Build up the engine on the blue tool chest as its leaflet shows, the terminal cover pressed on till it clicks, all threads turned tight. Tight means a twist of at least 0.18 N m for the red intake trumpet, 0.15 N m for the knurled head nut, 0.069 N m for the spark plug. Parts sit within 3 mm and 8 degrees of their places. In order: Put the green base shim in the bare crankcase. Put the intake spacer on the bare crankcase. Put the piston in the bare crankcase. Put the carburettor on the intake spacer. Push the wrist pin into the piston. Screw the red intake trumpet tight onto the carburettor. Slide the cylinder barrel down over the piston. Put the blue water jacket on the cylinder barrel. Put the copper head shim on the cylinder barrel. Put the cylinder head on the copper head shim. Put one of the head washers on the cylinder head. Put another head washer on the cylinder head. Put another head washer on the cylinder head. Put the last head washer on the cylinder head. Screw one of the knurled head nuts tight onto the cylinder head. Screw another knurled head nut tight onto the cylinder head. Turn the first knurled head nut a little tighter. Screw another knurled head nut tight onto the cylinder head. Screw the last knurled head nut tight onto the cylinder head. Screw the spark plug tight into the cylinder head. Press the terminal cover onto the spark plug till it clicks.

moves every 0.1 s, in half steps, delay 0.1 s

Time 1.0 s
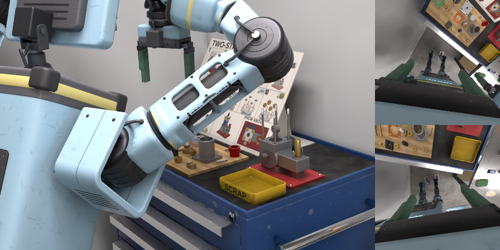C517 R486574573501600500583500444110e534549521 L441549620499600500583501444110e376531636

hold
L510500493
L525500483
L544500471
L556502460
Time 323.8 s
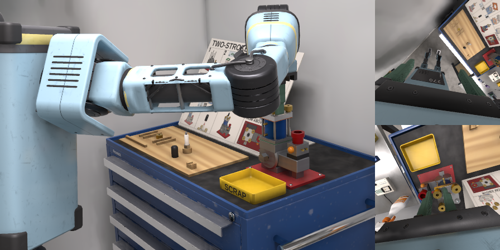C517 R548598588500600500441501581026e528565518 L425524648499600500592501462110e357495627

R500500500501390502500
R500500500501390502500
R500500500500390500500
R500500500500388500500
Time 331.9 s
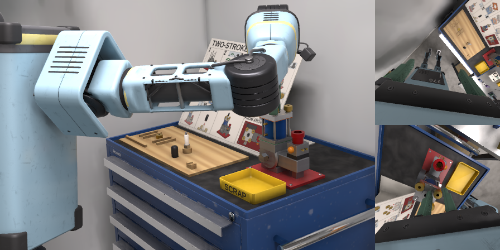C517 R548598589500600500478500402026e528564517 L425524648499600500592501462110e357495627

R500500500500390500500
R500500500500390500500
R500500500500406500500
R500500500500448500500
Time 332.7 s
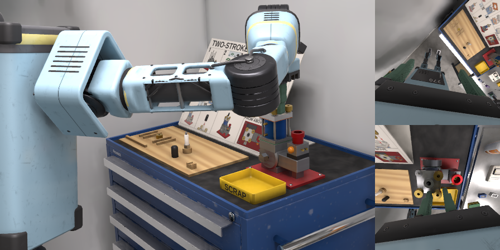C517 R548598589500600500575500434026e528564517 L425524648499600500592501462110e357495627

hold
hold
R500500500500504500500
R500500500500538500500
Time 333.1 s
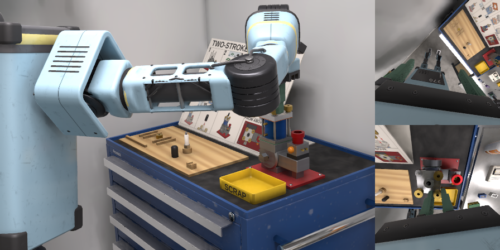C517 R548598589500600500575500434018e528564517 L425524648499600500592501462110e357495627

R500500500500582500500
R500500500500604500500
R500500500500610500500
R500500500500612500500
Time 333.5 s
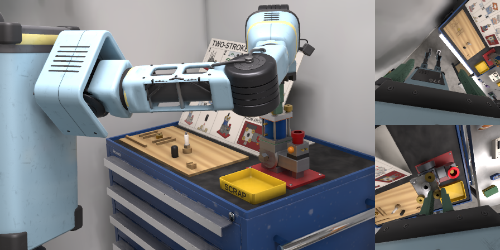C517 R548598589500600500533500406018e528564517 L425524648499600500592501462110e357495627

R500500500500610500500
R500500500500610500500
R500500500498612501500
R501500502498612501500
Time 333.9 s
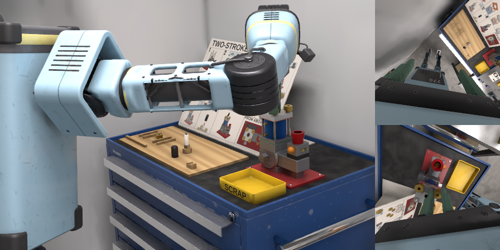C517 R548598588500600500452500412018e528563517 L425524647499600500592501462110e357495627

R501500502499610498500
R501500502499610498500
R501500502500612500500
R501500502502610499500
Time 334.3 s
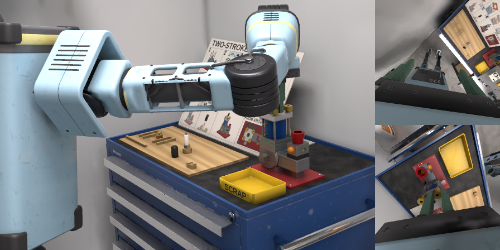C517 R548598588500600499403500476018e528564518 L425524647499600500592501462110e357495627

R501500502500610500500
R501500502500612500500
R501500502499612498500
R503500501499610498500
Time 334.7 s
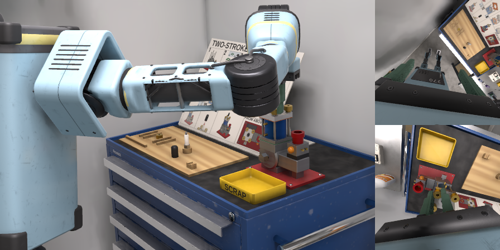C517 R548598588500600500417500556018e528564517 L425524647499600500592501462110e357495627

R503500501499610498500
R503500501499612498500
R503500501499612498500
R503500501499610498500
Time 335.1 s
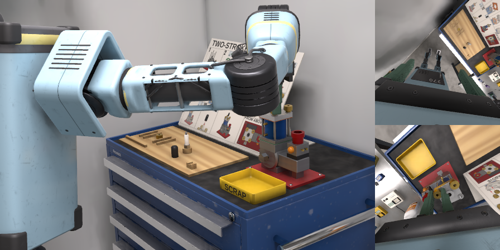C517 R548598588500600500486500599018e528564517 L425524647499600500592501462110e357495627

R503500501499610498500
R503500501499612498500
R503500501500612500500
R503500501500610500500
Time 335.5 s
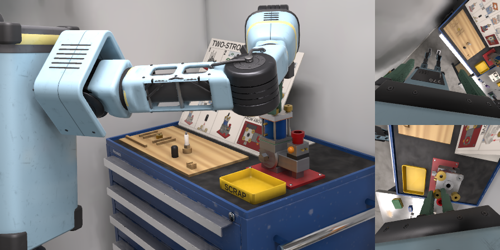C517 R548598589500600500564500577018e528564517 L425524647499600500592501462110e357495627

R502500499499608498500
R502500499499574498500
R502500499500530500500
hold
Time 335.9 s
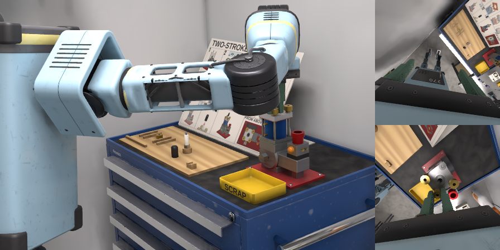C517 R548598589500600500599500515018e528564517 L425524648499600500592501462110e357495627

hold
R502500499500500500510
R502500499500500500508
R500500500
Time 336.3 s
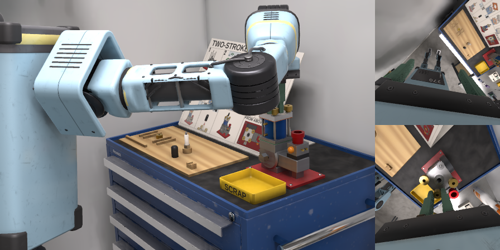C517 R548598589500600500599500512025e528563517 L425524648499600500592501462110e357495627

hold
R498500501500482500500
R500500500500440500500
R500502500500404500500
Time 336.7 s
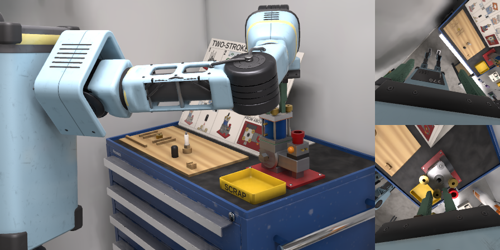C517 R548598589500600500599500517026e528563517 L425524648499600500592501462110e357495627

R500502500500390500500
R500500500500388500500
R500498500500390500500
R500500500500390500500
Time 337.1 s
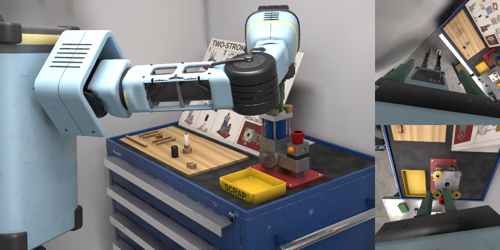C517 R548598589500600500558500581026e528563517 L426524648499600500592501462110e357495627

R500500500500388500500
R500500500500388500500
R501500502500390500500
R501500502500390500500
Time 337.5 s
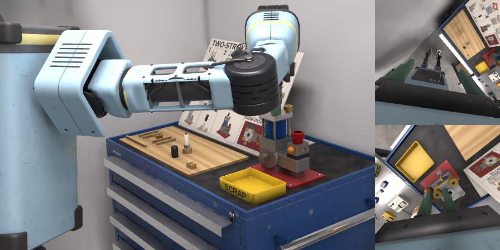C517 R548598588500600499479501598026e528564517 L425524648499600500592501462110e357495627

R500500500501388502500
R500500500501390502500
R500500500500390500500
R500500500500390500500
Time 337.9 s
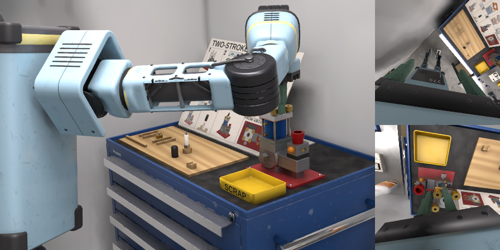C517 R548598589500600500414500550026e528564518 L425524648499600500592501462110e357495627

R500500500500388500500
R500500500501388502500
R500500500501388502500
R500500500500388500500
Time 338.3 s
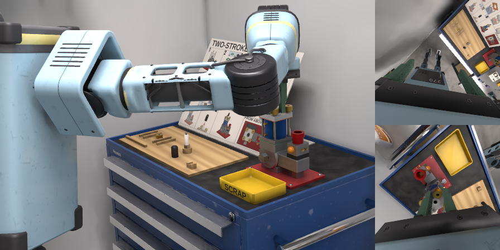C517 R548598589500600499405500470026e528564518 L425524648499600500592501462110e357495627

R500500500500390500500
R500500500500390500500
R500500500500388500500
R500500500500390500500
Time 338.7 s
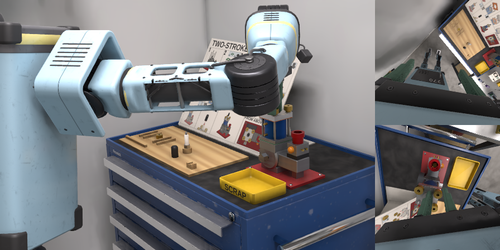C517 R548598589500600499459500409026e528564518 L425524648499600500592501462110e357495627

R500500500501390502500
R500500500501390502500
R500500500500388500500
R500500500500406500500
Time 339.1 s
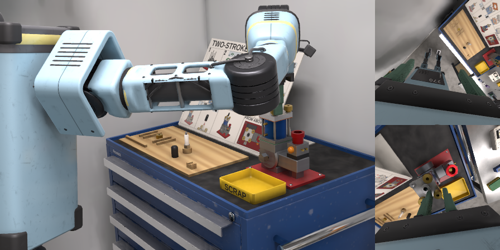C517 R548598589500600500540500408026e528564517 L425524648499600500592501462110e357495627

R500500500500450500500
hold
R499500498500498500500
R500500500500500500483
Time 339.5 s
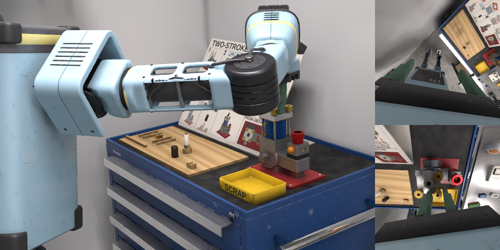C517 R548598589500600500575500433026e528564517 L425524648499600500592501462110e357495627

R500500500
hold
hold
R500500500500504500500
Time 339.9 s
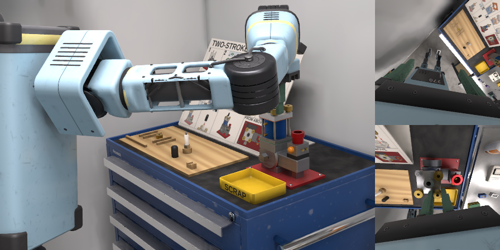C517 R548598589500600500575500434018e528563517 L425524648499600500592501462110e357495627

R500500500500538500500
R500500500500582500500
R500500500500604500500
R500500500500610500500
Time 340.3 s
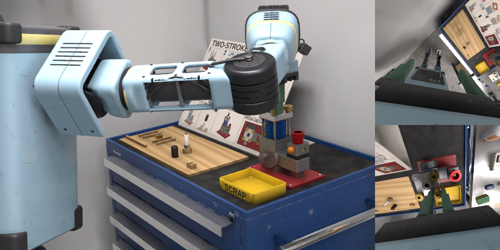C517 R548598589500600500551500414018e528563517 L425524648499600500592501462110e357495627

R500500500500612500500
R500500500500610500500
R500500500500610500500
R500500500500610500500
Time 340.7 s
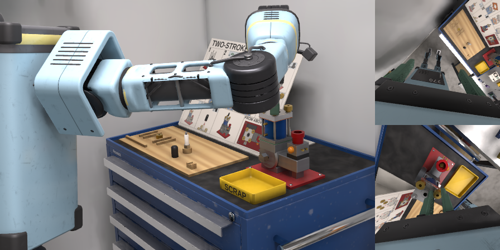C517 R548598588500600500471500404018e527562517 L425524647499600500592501462110e357495627

R501500502498610501500
R501500502498612501500
R501500502500612500500
R501500502499612498500
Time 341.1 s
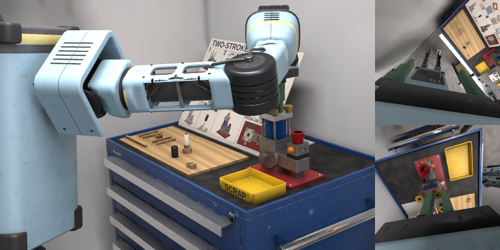C517 R548598588500600499410499457018e528564517 L425524647499600500592501462110e357495627

R501500502499612498500
R501500502501610497500
R501500502501610497500
R501500502499610498500
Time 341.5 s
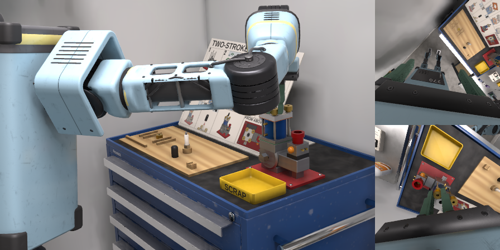C517 R548599588500600500407500538018e528563517 L425524647499600500592501462110e357495627

R503500501500612500500
R503500501500612500500
R503500501499612498500e502506504
R503500501499612498500
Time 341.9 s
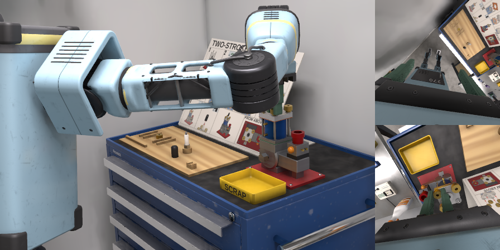C517 R548599589500600500466500594018e527562517 L425524647499600500592501462110e357495627

R503500501500612500500
R503500501500610500500
R503500501499610498500
R503500501499610498500
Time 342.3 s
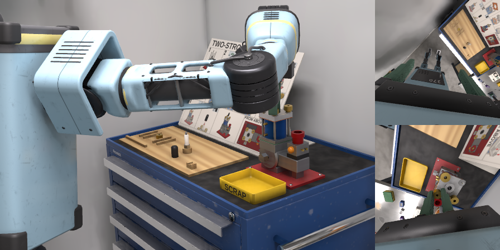C517 R548599589500600500547500588018e527563517 L425524648499600500592501462110e357495626

R503500501500612500500
R502500499500608500500
R502500499500574500500
R502500499500530500500
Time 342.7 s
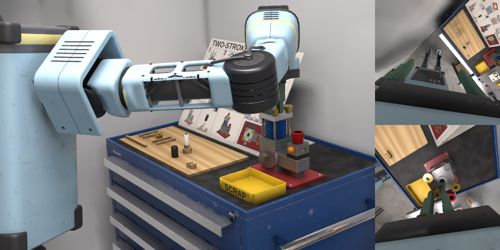C517 R548599589500600500597500525018e527562517 L425524648499600500592501462110e357495626

hold
hold
R502500499500500500510
R502500499500500500508
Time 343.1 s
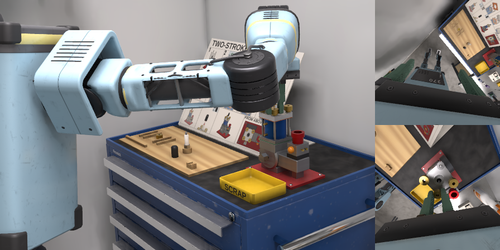C517 R548599589500600500599500512018e527562517 L425524648499600500592501462110e357495626

hold
hold
R498500501500496500500
R498500501500462500500
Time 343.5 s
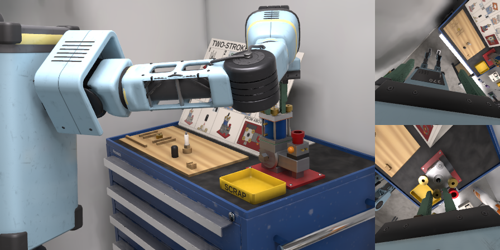C517 R548599588500600500599500512026e527562517 L426524648499600500592501462110e357495626

R500500500500418500500
R500500500500394500500
R500500500500390500500
R500500500500390500500
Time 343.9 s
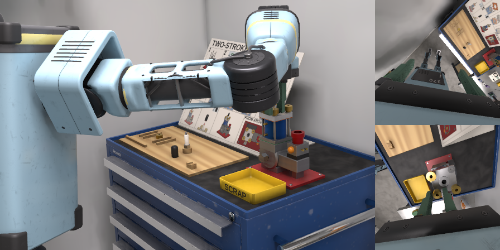C517 R548599589500600500581500559026e527562517 L425524648499600500592501462110e357495626

R501500502500390500500
R501500502500388500500
R500500500500388500500
R500500500500388500500
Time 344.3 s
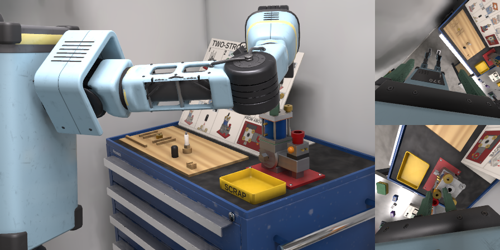C517 R548599589500600500511500599026e528563517 L425524648499600500592501462110e357495626

R500500500500390500500
R500500500500390500500
R500500500500390500500
R500500500501388502500
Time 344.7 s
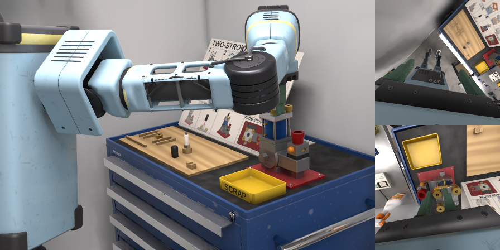C517 R548599589501600499433501575026e528563517 L425524648499600500592501462110e357495626

R500500500501388502500
R500500500500390500500
R500500500500390500500
R500500500500390500500
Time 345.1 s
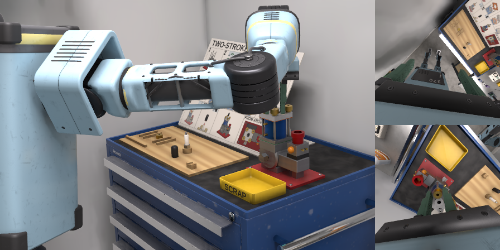C517 R548599589500600500400500501026e528563517 L425524648499600500592501462110e357495626

R500500500500388500500
R500500500500388500500
R500498500501390502500
R500498500501390502500
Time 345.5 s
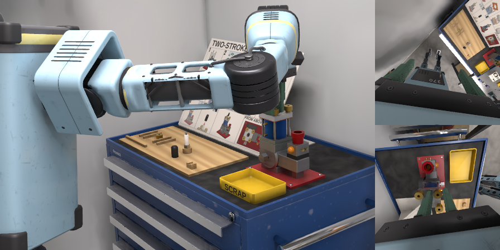C517 R548599589501600500433500426026e528563517 L425524648499600500592501462110e357495626

R500500500500388500500
R500500500500388500500
R500500500500390500500
R500500500500390500500
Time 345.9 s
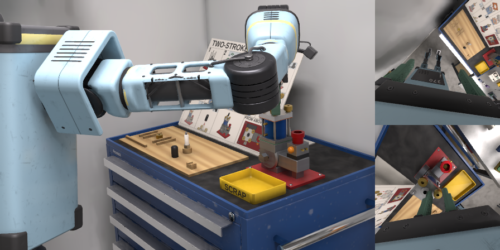C517 R548598589500600500510500401026e528563517 L425524648499600500592501462110e357495626

R500500500500392500500
R500500500500428500500
R500500500500472500500
R499500498500494500500
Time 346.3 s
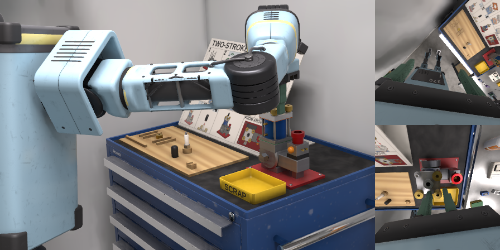C517 R548598589500600500573500432026e528563517 L425524648499600500592501462110e357495626

hold
R500500500
R501500502500500500483
hold
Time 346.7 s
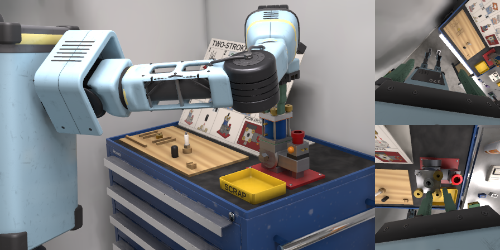C517 R548598589500600500575500434026e527562517 L425524647499600500592501462110e357495626

hold
hold
R500500500500504500500
R500500500500536500500
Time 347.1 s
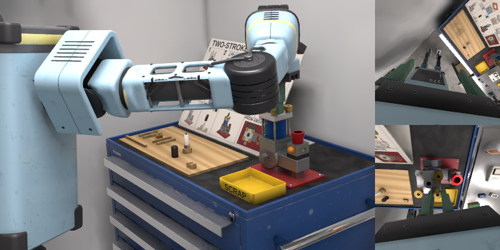C517 R548598589500600500575500434018e528563517 L425524648499600500592501462110e357495626

R500500500500576500500
R500500500500598500500
R500500500500604500500
R500500500500604500500
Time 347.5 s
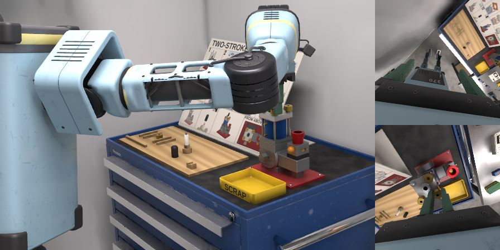C517 R548598589500600500527500404018e528563517 L426524647499600500592501462110e357495626

R500500500500604500500
R500500500500606500500
R500500500500604500500
R501500502500604500500
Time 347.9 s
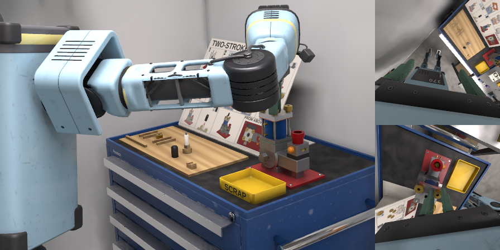C517 R548598588500600500450500413018e527562517 L425524647499600500592501462110e357495626

R501500502500604500500
R501500502500606500500
R501500502500604500500
R501500502499604498500e502510504
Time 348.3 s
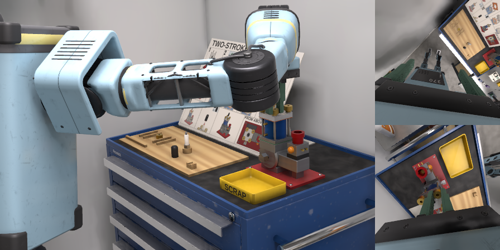C517 R548598588500600500403500474018e527562517 L425524647499600500592501462110e357495626

R501502502499604498500
R501502502500606500500
R501502502500604500500
R501502502500586500500
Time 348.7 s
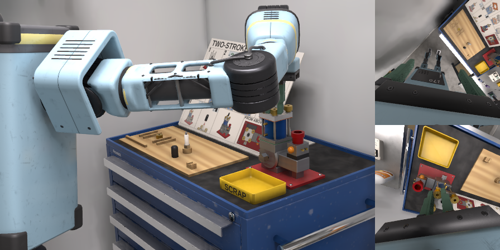C517 R548598588500600500413500550018e528563517 L425524647499600500592501462110e357495626

R503502501500564500500
R503502501499552498500
R503502501499550498500
R503500501500550500500
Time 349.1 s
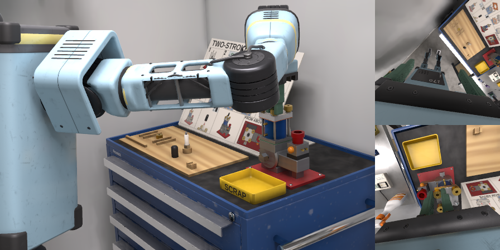C517 R548598589500600500446501584018e527562517 L425524647499600500592501462110e357495626

R503500501500548500500
R501500502500534500500
R500500500
hold
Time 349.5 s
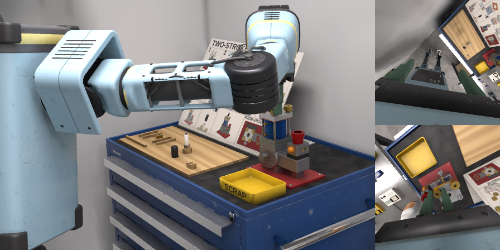C517 R548598589500600500471500596019e528563517 L426524648499600500592501462110e357495626

hold
R500500500500518500500
R500500500500536500500
R500500500500544500500
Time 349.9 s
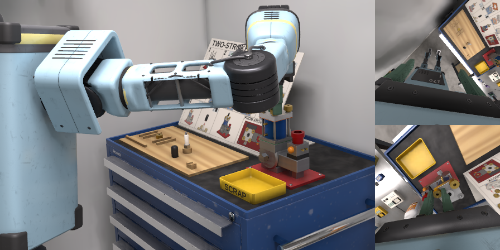C517 R548598589500600500480500598019e528562517 L425524648499600500592501462110e357495626

R500500500500542500500
R500500500500526500500
hold
hold
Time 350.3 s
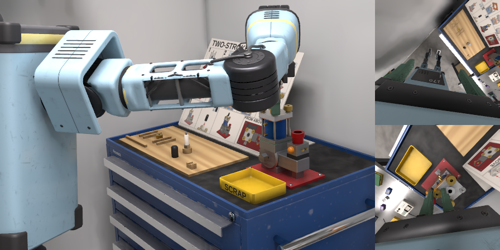C517 R548598589500600500504500600019e527562517 L425524647499600500592501462110e357495626

R498500501500522500500
R498500501500544500500
R500500500500552500500
R500500500500552500500
